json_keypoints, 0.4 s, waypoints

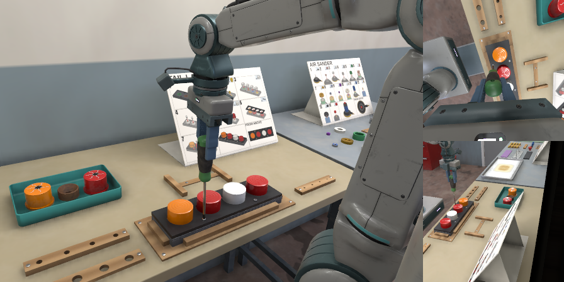R 373 37 1072, 1 -1 -100, 99 -17 1, 31. Base. Camera -117 388 1351, 74 -55 -40, -57 -82 6
{"arm": {"points": [371.3, 38.3, 1191.9, 347.3, 41.5, 1071.7, 397.7, 33.1, 1072.2]}, "base": [0.0, 0.0, 0.000]}

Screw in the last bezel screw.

{"arm": {"points": [371.9, 36.7, 1186.9, 364.2, 54.7, 1066.7, 381.8, 17.3, 1067.1]}, "base": [0.1, 0.0, 0.000]}
